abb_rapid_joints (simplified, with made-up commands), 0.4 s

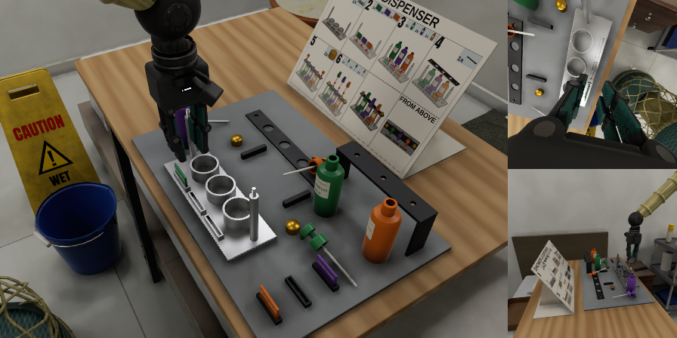R joints 158 -6 9 112 3 -46 -95, 661 -103 171, 1 0 -100, -97 -23 0, 28. Torso joints 516. Camera 592 -684 653, 22 69 -69, 95 -30 0
MoveAbsJ [158.5,-6.5,9.0,111.8,3.3,-45.7,-95.1], v10, fine, tool0;
g_MoveTo 28.0;
Set_torso [515.6];

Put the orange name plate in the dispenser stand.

MoveAbsJ [156.1,-0.5,2.0,110.1,-1.1,-45.9,-100.8], v300, fine, tool0;
